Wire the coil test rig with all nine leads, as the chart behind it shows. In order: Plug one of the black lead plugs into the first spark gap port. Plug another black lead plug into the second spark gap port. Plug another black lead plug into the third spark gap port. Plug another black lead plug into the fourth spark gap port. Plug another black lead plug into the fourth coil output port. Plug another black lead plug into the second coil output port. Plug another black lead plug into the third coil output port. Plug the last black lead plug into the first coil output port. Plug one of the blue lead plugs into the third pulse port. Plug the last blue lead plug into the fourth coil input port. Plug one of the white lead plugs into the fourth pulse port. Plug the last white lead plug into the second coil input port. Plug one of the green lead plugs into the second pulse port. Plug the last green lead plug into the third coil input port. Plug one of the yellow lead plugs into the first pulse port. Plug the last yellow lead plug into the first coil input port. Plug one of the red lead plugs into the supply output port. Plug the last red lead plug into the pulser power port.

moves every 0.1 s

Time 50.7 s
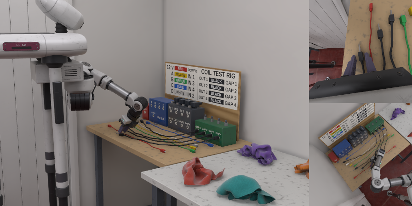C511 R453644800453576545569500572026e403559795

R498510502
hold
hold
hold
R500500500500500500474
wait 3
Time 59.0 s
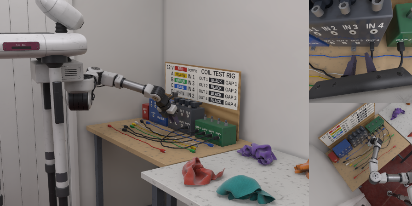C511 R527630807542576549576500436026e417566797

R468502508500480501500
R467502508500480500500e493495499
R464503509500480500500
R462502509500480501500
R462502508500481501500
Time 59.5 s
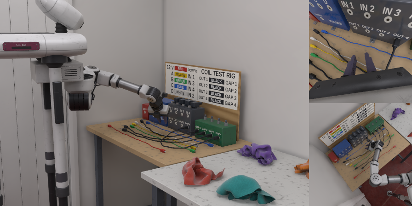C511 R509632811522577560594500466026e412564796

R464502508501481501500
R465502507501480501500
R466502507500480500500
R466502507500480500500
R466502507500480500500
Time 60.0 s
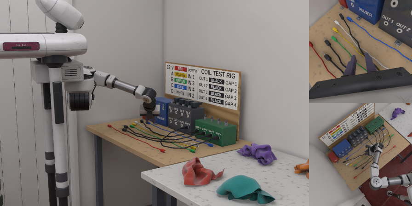C511 R491633815500577564600500500026e406564796

R466502506500480501500
R466502506500480501500
R466502505500480501500
R466502506500480500500
R466502505500480500500e489494498
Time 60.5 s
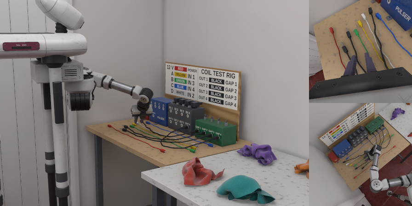C511 R473634818478577560594500534026e401566796

R467501505500481500500e493485496
R469501505500482501500e494486496
R473501504500484501500
R481501503500488500500
R491500501
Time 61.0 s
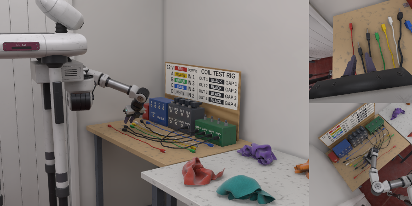C511 R459634820461577551580500560026e397562794

R498500500
hold
hold
R500500500
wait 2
R495510507
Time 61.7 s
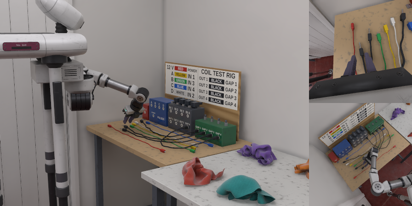C511 R458634820461577551579500561026e396562794

R491520513501499500500
R490524514
R493521509
R495519506
R497517504
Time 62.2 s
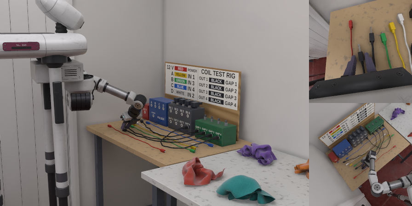C511 R454645826460576551579500562026e395567795

R499511502
hold
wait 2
R500499500500500500474
hold
R500500500
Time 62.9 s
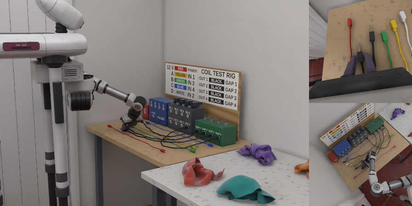C511 R454647826460576551579500562026e395569795

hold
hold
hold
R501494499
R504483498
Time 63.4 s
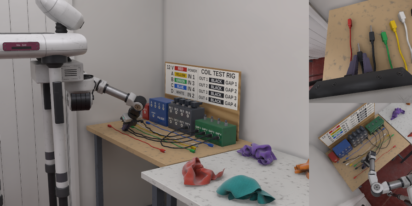C511 R455646826460576551579500562015e395568795

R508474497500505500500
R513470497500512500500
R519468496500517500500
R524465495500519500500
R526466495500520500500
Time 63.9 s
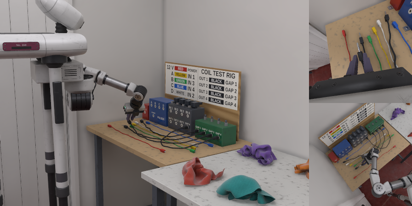C511 R464629824473576559591500541012e394558793

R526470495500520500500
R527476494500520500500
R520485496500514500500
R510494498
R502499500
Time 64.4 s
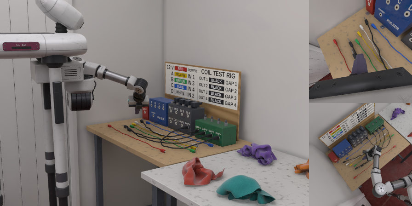C511 R473621821488576564598500519000e394552791

hold
R500500500500500500526
hold
hold
hold
hold
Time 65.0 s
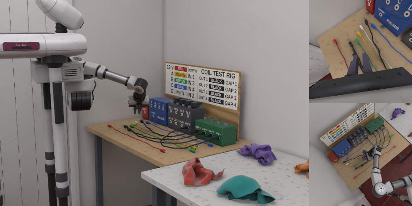C511 R473621822488576564598500519021e394552791

hold
R499502502500499500500
R493509511500495500500
R485518522500489500500
R479525532500485500500
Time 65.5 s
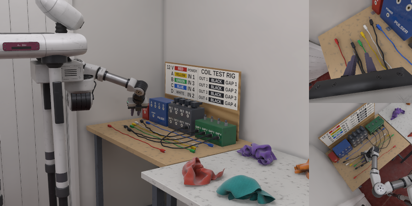C511 R469625828481576562596500529026e394554792

R478528534500483500500
R481524529500485500500
R486517521500489500500
R492508511
R497503504
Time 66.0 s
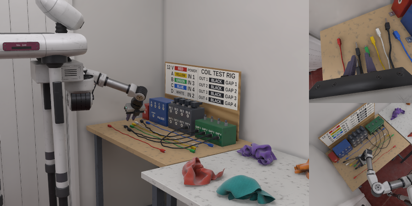C511 R462634839470576557589500546026e395562794

hold
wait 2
R495500499500498499500
R492500498500497499500
R493500499
hold
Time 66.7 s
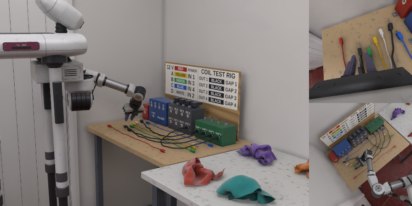C511 R459635838469577556588500548026e393562793

hold
hold
hold
R495509507500499500500
R490518513
R489523514
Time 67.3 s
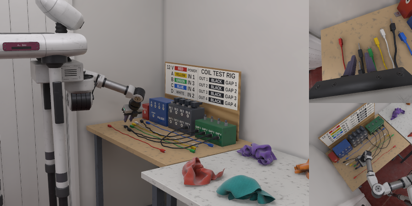C511 R457638841469577556587500549026e392564794

R492521510
R495519506
R497516504
R498510503
R499504501
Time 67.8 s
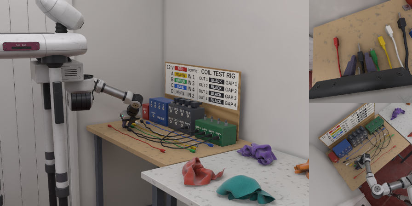C511 R455647844468577556587500549026e392569794

R500500500
hold
R500500500500500500474
R500500500
hold
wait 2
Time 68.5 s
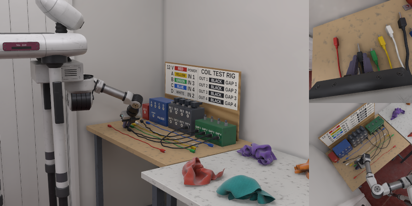C511 R455647845469577556587500549015e392569794

hold
R501498500
R503489498
R505478496500502500500
R510471495500508500500
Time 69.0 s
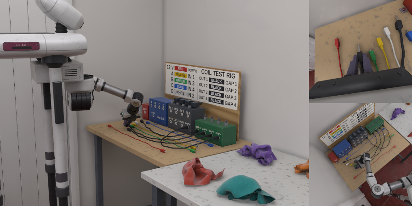C511 R456643844469577557588500548015e392566794

R515469494500515500500
R521468492500518500500
R525467491500519500500
R527470490499519500500
R527474490499520500500
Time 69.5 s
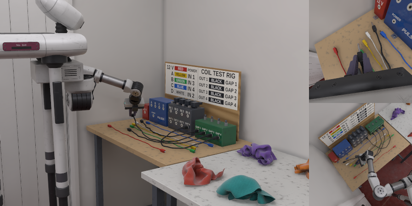C511 R466626840487576563598500520015e389556791

R528479489500520500500
R529483489500520500500
R531488488500519500500
R532493487500519500500
R534497485500520499500
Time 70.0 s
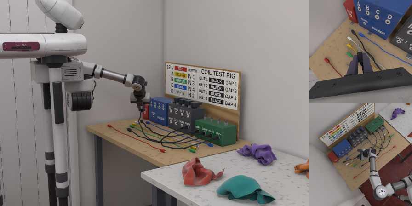C511 R481619834508576564599501486015e390553790

R534501485500520499500
R534505485500520500500
R533509485500519500500e510505504
R532513485500519500500
R531516486500520500500
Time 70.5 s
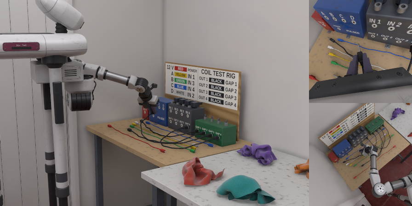C511 R499622826530576558588501453015e394555792

R530520486499520499500
R530523487499519499500
R528524491500519499500
R525523495500519500500
R519520500500517500500
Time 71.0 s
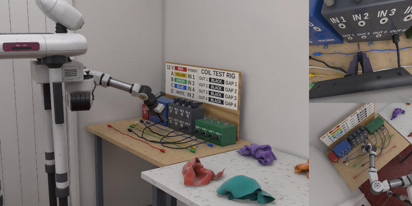C511 R513633821547576544567501426015e399564795

R514517502500514500500
R508510503500508499500
R502504501500503500500
R499500500
R499499500500500500500
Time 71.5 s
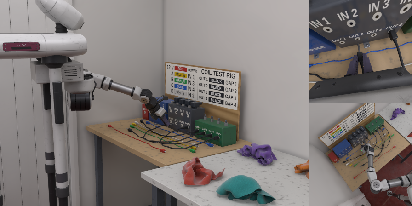C511 R517637822553576537557501418015e400567796

hold
hold
hold
R505500503e507495500
R510501505500501501500e512496501
R511501506
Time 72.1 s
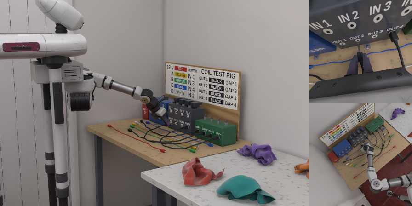C511 R519637823553576537557501418015e403566796

R509500505
R507500506
R507500504
hold
hold
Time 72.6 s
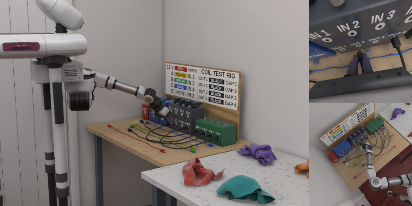C511 R523637825553576537556501417015e406567796

R500500500
hold
R501500501
R505500503
R510501506
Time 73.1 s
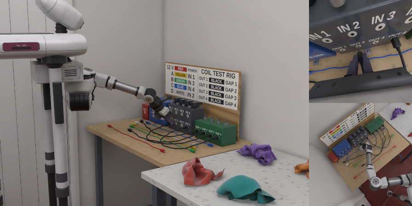C511 R523637825553577537556501417015e407567796

R513501508
R513501508
R512501508
R511501507
R507501505
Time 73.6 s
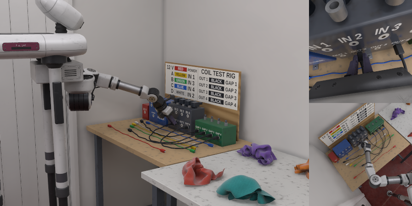C511 R527637828552577536556501417015e411568797

hold
R502501502
R499501499
hold
hold
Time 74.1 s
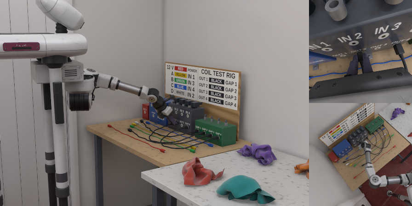C511 R527637828553576537556501417015e410568797

R499500499499500500511
hold
hold
hold
hold
